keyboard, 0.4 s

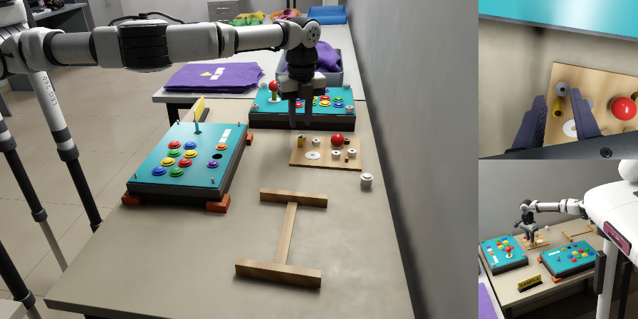R 131 415 846, -1 100 -1, 99 1 16, 28. Base. Camera 480, -4 52 85, 100 7 0

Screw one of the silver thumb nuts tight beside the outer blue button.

> d5 f18 s2
